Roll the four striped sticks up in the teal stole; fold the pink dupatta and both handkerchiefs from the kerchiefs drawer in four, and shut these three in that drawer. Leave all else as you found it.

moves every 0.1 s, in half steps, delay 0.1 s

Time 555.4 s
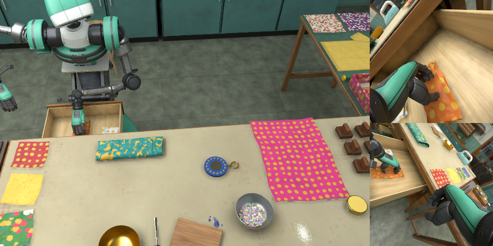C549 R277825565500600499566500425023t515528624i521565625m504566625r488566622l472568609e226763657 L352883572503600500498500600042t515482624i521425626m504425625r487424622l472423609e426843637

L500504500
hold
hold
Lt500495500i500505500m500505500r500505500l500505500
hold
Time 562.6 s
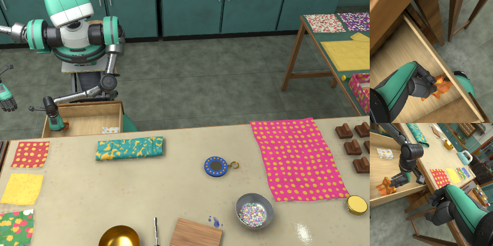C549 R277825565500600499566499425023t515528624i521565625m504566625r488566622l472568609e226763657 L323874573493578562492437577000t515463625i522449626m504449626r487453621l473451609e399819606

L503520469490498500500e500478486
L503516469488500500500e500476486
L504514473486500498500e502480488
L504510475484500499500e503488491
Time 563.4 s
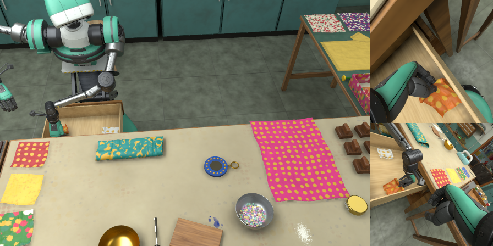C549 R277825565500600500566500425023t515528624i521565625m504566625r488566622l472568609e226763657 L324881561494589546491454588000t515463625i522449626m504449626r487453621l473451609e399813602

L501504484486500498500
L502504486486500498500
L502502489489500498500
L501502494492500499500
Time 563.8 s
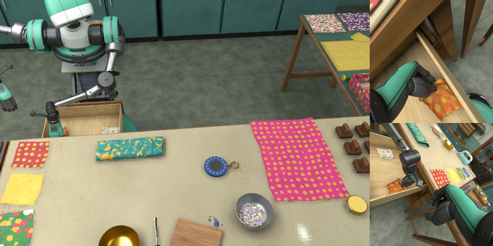C549 R277825565500600499566500425023t515528624i521565625m504566625r488566622l472568609e226763657 L324882557496593536490464593000t515463625i522449626m504449626r487453621l473451609e399813601

hold
hold
hold
L500498500t501488496i499507497m500503498r500499501l499498500
L502498498498500498500t500496498i499499500m500496499r500492501l498492501
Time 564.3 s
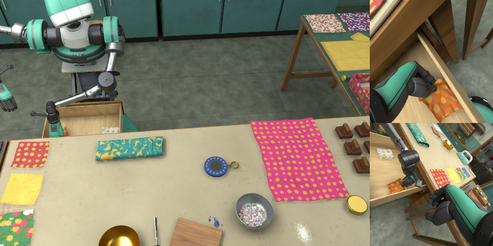C549 R277825565500600499566500425023t515528624i521565625m504566625r488566622l472568609e226763657 L325882556496594534490466594000t515463625i522449626m504449626r487453621l473451609e400813601

L501498496494500499500t500505499i499490500m500490499r500488501l499485501
L499498496492500499500t500509499i499490499m500487499r500485500l500484500
L501498494490500500500t500510500i500487499m500489500l501490499
L501498492490500500500i500493500m500494500r500493499l501495499
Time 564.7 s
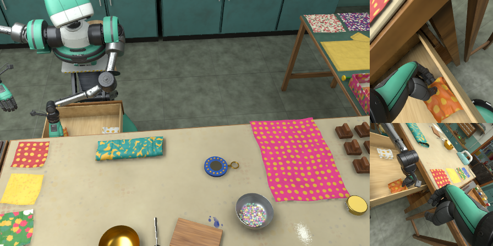C549 R277825565500600500566500425023t515528624i521565625m504566625r488566622l472568609e226763657 L325882555496596529490471595014t515468624i521440625m504438625r487438622l472435610e400813601

L501498492488500498500t500502500m500498500
L501498494486500498500
L501498494484500499500
L503500491484500499500
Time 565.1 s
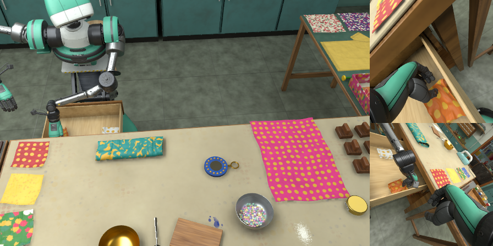C549 R277825565500600500566500425023t515528624i521565625m504566625r488566622l472568609e226763657 L325882553497598520490480597022t515472624i521434625m504434625r487434621l472432609e401813601

L502500488486500498500e501510506
L502500486486500498500e499514506
L502500488486500498500
L502500488488500498500
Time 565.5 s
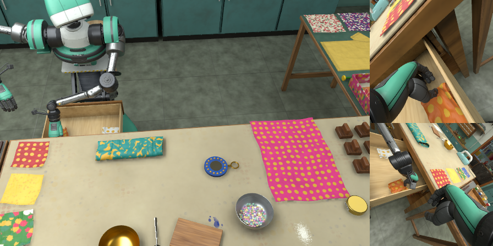C549 R277826565500600500566500425023t515528624i521565625m504566625r488566622l472568609e226763657 L325882550498600508490492599022t515472624i521435625m504434625r487434621l472432609e402814602

L500498488490500500500
L501498492492500499500e497510507
L501500494494498499500e498514511
L501500496e499512508
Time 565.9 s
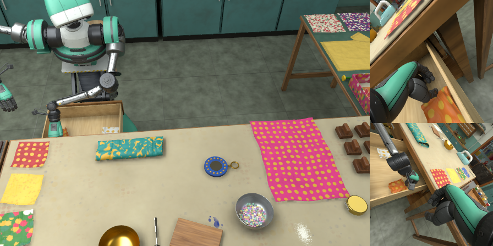C549 R277825565500600499566499425023t515528624i521565625m504566625r488566622l472568609e226763657 L326882547499600501489499599022t515472624i521435625m504434625r487434621l472432609e401815603

L502492498498500500500
L502482500
L505468503
L507458505
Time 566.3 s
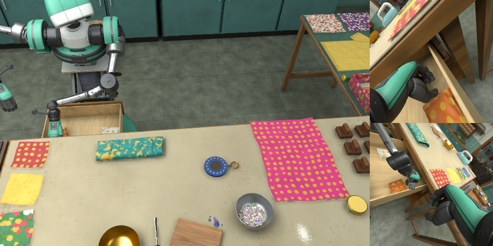C549 R277825565500600500566500425023t515528624i521565625m504566625r488566622l472568609e226763657 L326879547499600500489500599022t515472624i521435625m504434625r487434621l472432609e402817603

L511452508
L518452509
L524456510
L529460514
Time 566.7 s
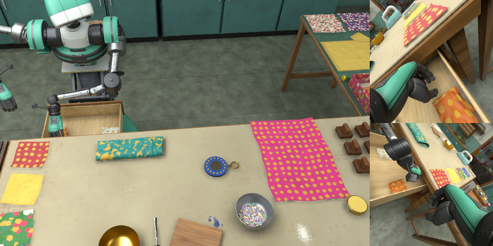C549 R277825565500600499566499425023t515528624i521565625m504566625r488566622l472568609e226763657 L329869548499600499489500599022t515472624i521435625m504434625r487434621l472432609e407814602

L531464515e538486494
L530468513
L526478510
L517486507
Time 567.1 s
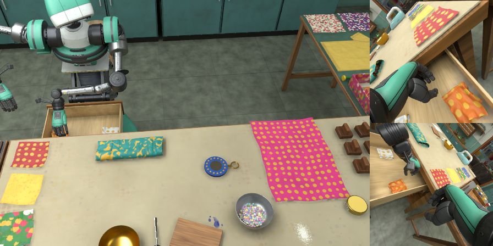C549 R277825565500600500566499425023t515528624i521565625m504566625r488566622l472568609e226763657 L335862551499600500489500599022t515472624i521435625m504434625r487434621l472432609e415812601

L509492505
hold
hold
hold
R509498494500504500500t500494500i500506500m500506500r500506500l500506500 L507488503t500506500i500494500m500494500r500494500l500494500
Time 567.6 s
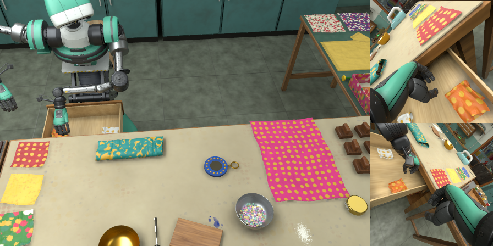C549 R277825565500600499566499425023t515528624i521565625m504566625r488566622l472568609e226763657 L337860552499600500489500599022t515472624i521435625m504434625r487434621l472432609e417811601

R518498487500508500500t500491500i500510500m500510500r500510500l500510500 L511474504t500510500i500490500m500490500r500490500l500490500
R529498477500514502500t500492500 L521456507
R540498471500518502500 L530442507
R548498468500518500500 L538436508e536472496
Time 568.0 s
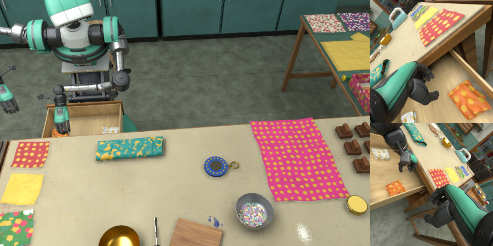C549 R281825562500600500562500421039t515520624i521574625m504574625r488575622l472577609e225765653 L339855553499600500489500599039t515480624i521426625m504426625r487425621l472424609e420810601

R549496466500520500500 L544436507
R549496466500520500500 L551440504
R550498468498518500500 L559446501
R552498469498518500500 L562452496
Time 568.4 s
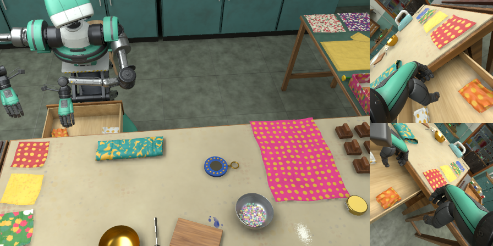C549 R291825554500600500550500413042t515519624i521575625m504576625r488576622l472578609e225775641 L349842554499600499489500599042t515482624i521425625m504424625r487424621l472423609e429805601

R554498469500518500500 L565456492
R554500471500518500500 L569462487e554476520
R552500471500516502500 L572468484e554476524
R552500473498516502500 L574474482e553482528
